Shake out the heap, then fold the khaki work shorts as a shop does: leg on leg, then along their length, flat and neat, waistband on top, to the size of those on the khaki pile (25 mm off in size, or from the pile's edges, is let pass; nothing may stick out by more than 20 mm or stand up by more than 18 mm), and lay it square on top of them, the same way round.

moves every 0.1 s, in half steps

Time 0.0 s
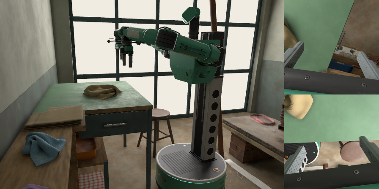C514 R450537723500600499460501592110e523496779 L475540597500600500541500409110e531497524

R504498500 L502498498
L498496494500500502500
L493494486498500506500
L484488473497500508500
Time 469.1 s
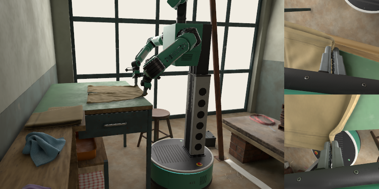C514 R486600732501589455475544586003e530501821 L505601649485591539518541411004e517535537

R502498500 L502500498
R500498498e506514502 L502500498e494508500
Re504514502 Le496506500
hold
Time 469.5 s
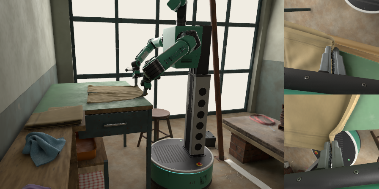C514 R486600732501589455475544586003e532504822 L505601649485591539518541411004e516537537

hold
hold
hold
R502498500500500500523
R502498502
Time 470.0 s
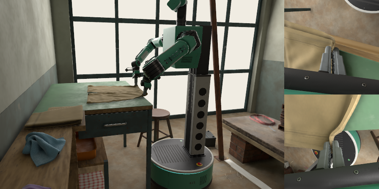C514 R486600732501589455475544586015e532504822 L505601649485591539518541411003e516537536

hold
R500496500
R500494502
R500494504500502500516
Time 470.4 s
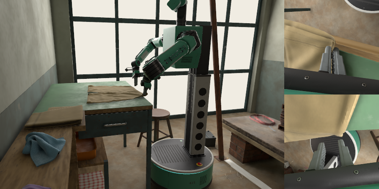C514 R486600732501589455475544586026e533504822 L505601649485591539518541411003e516537536

R497486508502502502500
R493476514506500502500
R491464519508500503500
R491456521506500500500
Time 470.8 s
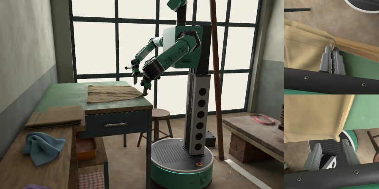C514 R484595736500591458475541588042e536502823 L505601649485591539518541411003e516537536

R491450517506500500500
R491450511506500502500
R486452499505500508500
R483456487507498511500
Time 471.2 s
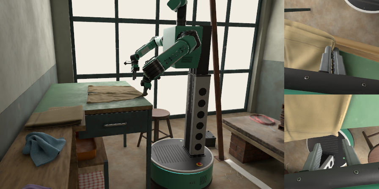C514 R482585738497592462474536590042e540499824 L505601649485591539518541411003e516537536

R474456470507494513500
R463452455507494514500
R454452445507496514500
R448452436507496514500
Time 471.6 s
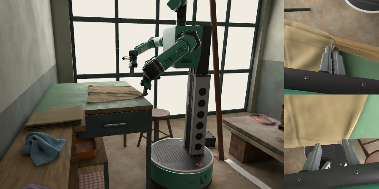C514 R474576730489594467468528590042e532501822 L505601649485591539518541411003e516537536

R443456428507496514500
R441458424507494514500
R439464422507494514500e395510447
R441470422507496514500
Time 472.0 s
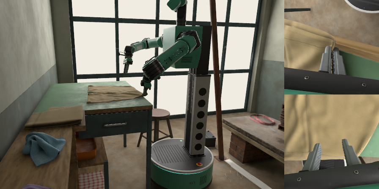C514 R461567715481594471462520590042e512505814 L505601649485591539518541411003e516537537

R445478422507496514500
R449484424505496512500
R455492425503496512500
R459498425501496510500e430506437
